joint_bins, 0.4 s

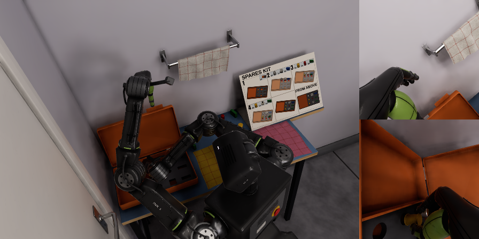R joints 104 -12 -95 85 59 -98 69, 464 122 59, 20 -43 -88, 95 31 7, 8, tips 15 30 124, 16 61 125, 7 45 63, -10 43 55, -22 42 50. L joints 125 13 -51 63 80 -93 22, 481 17 470, 28 -20 -94, -77 54 -34, 96, tips 15 12 123, 21 -106 124, 4 -106 125, -13 -107 122, -28 -104 102. Torso joints 230. Base. Camera -311 444 1152, 60 -40 -69, -67 -73 -15

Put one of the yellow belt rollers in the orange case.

126 127 126 127 126 129 129 0 128 128 128 128 128 128 128 128 128 128 128 128 128 128 128 128 128 128 128 128 128 128 255 128 128 128 128 128 128 128 128 128 128 128 128 128 128 128 128 128 128 128
